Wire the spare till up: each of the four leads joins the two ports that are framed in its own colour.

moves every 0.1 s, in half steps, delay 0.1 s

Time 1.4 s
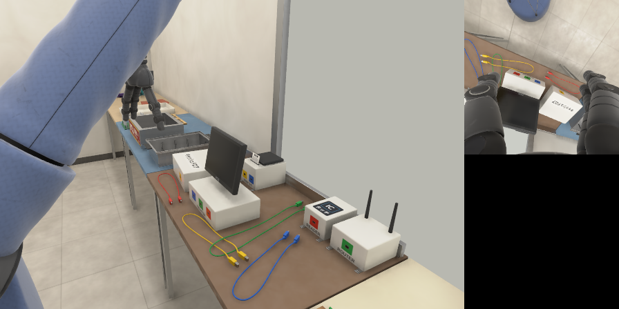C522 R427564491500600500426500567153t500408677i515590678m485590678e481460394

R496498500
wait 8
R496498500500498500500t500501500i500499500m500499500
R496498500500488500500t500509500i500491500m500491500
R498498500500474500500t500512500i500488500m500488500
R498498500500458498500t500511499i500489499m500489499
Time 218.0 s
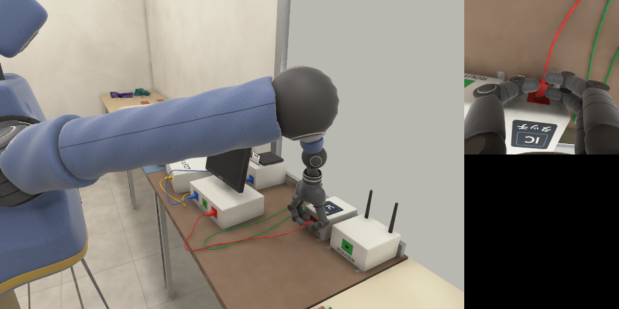C522 R565654471501600504442497581008t500485657i515514659m485516660e528525374

hold
R510492507
hold
hold
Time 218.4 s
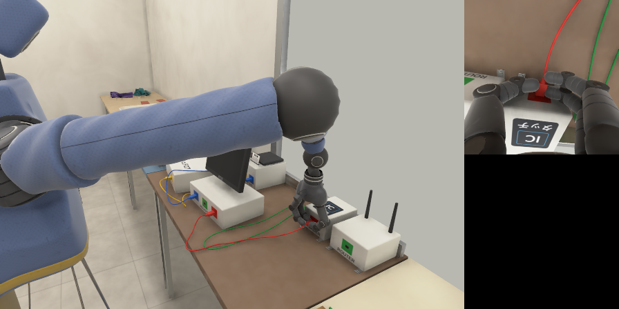C522 R566654471501600504442497581008t500485658i515514659m485516660e528525374

R504494504
R498494500
R496494500
R496494500
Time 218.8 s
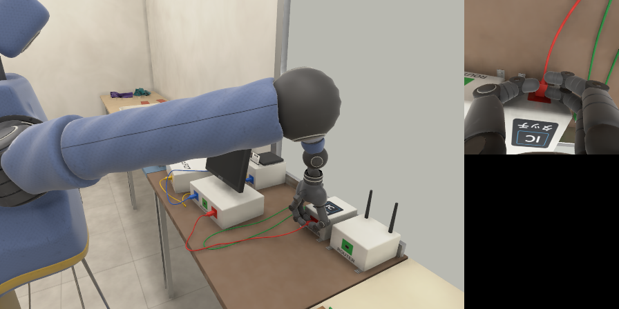C522 R566654471502600505442497581008t500485658i515513659m485516660e528525373

R496494500
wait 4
Rt500521485i500482489m500478488
Rt500511493i500492495m500489494
Rt500497499i500504499m500501498
Rt500493501i500508501m500505500
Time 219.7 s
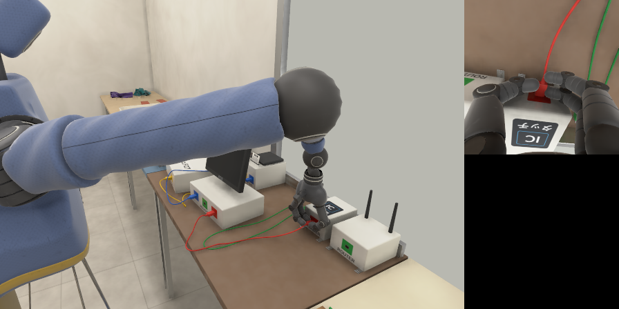C522 R566654471501600504442497581009t500484658i515514660m485516660e528525373

Rt500492501i500508501m500506500
Ri500506501m500505500
Rt500498500i500502500m500502500
hold
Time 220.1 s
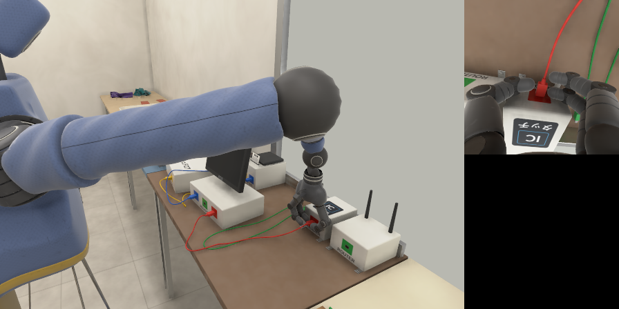C522 R566654471502600504442498581024t500476659i515522661m485522660e528525373

Rt500501500m500499500
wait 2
R496484500t500502499i500498499m500499499
R494472500t500507497i500494498m500495498
R492464502t500503499i500497499m500498499
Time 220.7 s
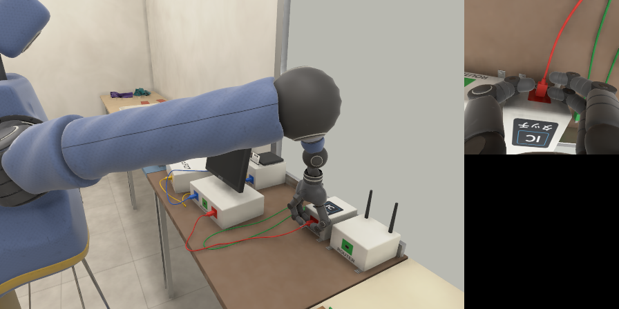C522 R566654471501600504442498581023t500477659i515522660m485522660e527525373

R490464505t500507497i500494498m500493498
R485466513498498500500t500498502i500501501m500501501
R479466523t500497502
R470464542496498498500e498478542
